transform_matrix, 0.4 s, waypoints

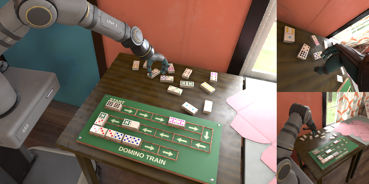R 536 335 59, 4 -7 -100, 83 56 -1, 39, tips 13 13 105, 18 65 105, 3 65 105. Base. Camera 610 -351 637, -15 69 -71, 98 20 -2
matrix: -0.563 0.825 0.042 0.536 0.822 0.565 -0.073 0.335 -0.084 -0.007 -0.996 0.059; gripper: 0.039; thumb: 0.013 0.013 0.105; index: 0.018 0.065 0.105; middle: 0.003 0.065 0.105
base: 0.000 0.000 0.000

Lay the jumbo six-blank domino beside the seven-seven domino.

matrix: -0.109 0.994 -0.002 0.430 0.994 0.109 -0.004 0.427 -0.004 -0.002 -1.000 0.046; index: 0.018 0.064 0.105
